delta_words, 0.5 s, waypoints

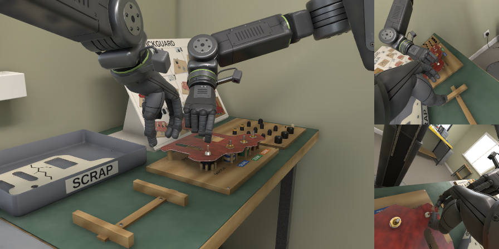R 42 216 650, -1 100 -8, -6 -8 -100, 6, tips 15 25 90, 16 50 92, 5 37 53, -9 35 47, -18 35 43. L -39 165 531, 0 100 0, -52 0 -85, 40, tips 13 -13 104, 20 -66 105, 6 -65 105, -8 -34 56, -18 -33 50. Base. Camera 273, 0 26 96, 100 -1 0

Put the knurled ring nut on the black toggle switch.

R down 5 near 1 ccw 2 close 6t500504497i501494498m500500500r501499501l501499501 L up 1 cw 1 close 1t500500500i500501500m500499500r499500499l500500500 B501500500
